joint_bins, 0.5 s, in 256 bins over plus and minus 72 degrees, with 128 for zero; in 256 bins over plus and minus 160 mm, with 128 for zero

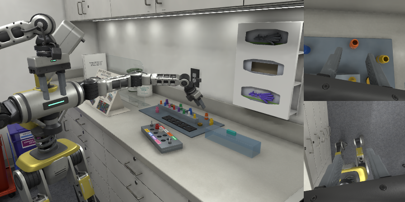R joints 151 27 -114 84 141 -105 52, 369 -135 406, 0 0 -100, 0 -100 0, 47. L joints 88 84 -90 55 70 -61 38, 399 775 109, 26 49 -83, 88 -47 0, 46. Torso joints 447. Base. Camera 1080 -510 610, -61 73 -31, 77 63 -4

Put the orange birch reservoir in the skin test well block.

128 128 128 128 128 128 128 108 126 126 127 124 130 131 126 106 128 128 128 128
